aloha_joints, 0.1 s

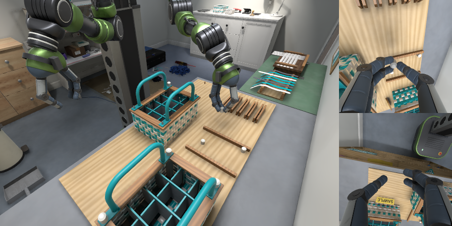R joints 55 -15 132 -12 -78 -163, 252 -503 999, 0 0 -100, -29 96 0, 34, tips 0 -26 146, 12 25 147, -12 25 147. L joints -37 22 69 -22 -41 -145, 607 -144 913, 19 -15 -97, 95 -22 22, 5, tips 0 10 146, 12 -12 147, -12 -11 147. Torso joints 736. Base. Camera 758 -616 1273, -50 59 -64, 77 63 -3
[-0.647, 0.389, 1.200, -0.385, -0.720, -2.523, 0.04, 0.000, 0.010, 0.146, 0.012, -0.012, 0.147, -0.012, -0.011, 0.147, 0.959, -0.269, 2.296, -0.208, -1.357, -2.847, 0.27, 0.000, -0.026, 0.146, 0.012, 0.025, 0.147, -0.012, 0.025, 0.147, 0.736, 0.000, 0.000, 0.000]

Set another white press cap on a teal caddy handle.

[-0.637, 0.248, 1.486, -0.207, -0.844, -2.729, 0.00, 0.000, 0.006, 0.144, 0.012, -0.009, 0.146, -0.012, -0.007, 0.145, 0.957, -0.271, 2.297, -0.209, -1.357, -2.845, 0.27, 0.000, -0.026, 0.146, 0.012, 0.025, 0.146, -0.012, 0.025, 0.146, 0.736, 0.000, 0.000, 0.000]
